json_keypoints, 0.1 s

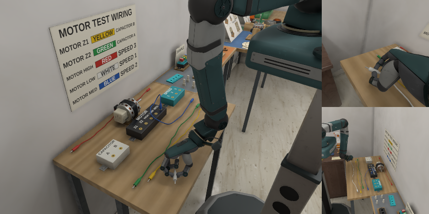R 193 408 878, -22 37 -90, 76 64 8, 0, tips 17 35 106, 19 56 108, 7 45 63. Camera -113 794 1492, 57 -60 -56, -72 -69 0
{"arm": {"points": [219.4, 363.4, 986.3, 185.1, 401.4, 877.3, 200.6, 414.4, 878.9], "thumb": [17.1, 35.3, 106.0], "index": [18.5, 56.4, 107.8], "middle": [6.6, 44.7, 63.1]}}

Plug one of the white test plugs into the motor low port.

{"arm": {"points": [237.3, 341.7, 1010.7, 221.8, 372.5, 895.4, 235.4, 386.6, 899.0], "thumb": [19.1, 42.3, 102.0], "index": [19.5, 49.4, 103.8], "middle": [6.6, 44.9, 62.2]}}
